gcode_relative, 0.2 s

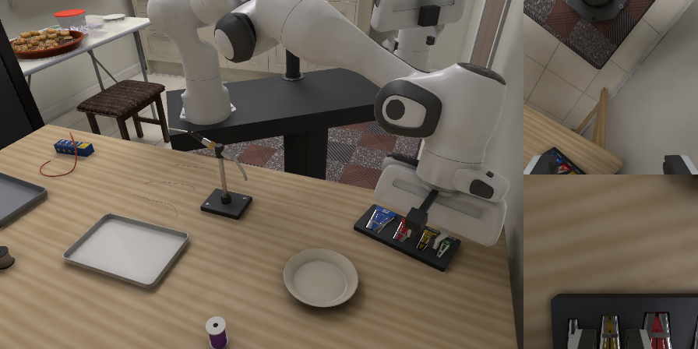R 815 -62 34, 15 -21 -97, -81 -58 0, 22. L 448 94 250, 0 0 -100, 0 100 0, 80. Camera 1223 -423 514, -80 16 -57, 23 97 -5

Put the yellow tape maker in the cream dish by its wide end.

T1 G91 G1 X-2.7 Y3.8 Z-5.9
T2 G91 G1 X0.0 Y0.1 Z0.0
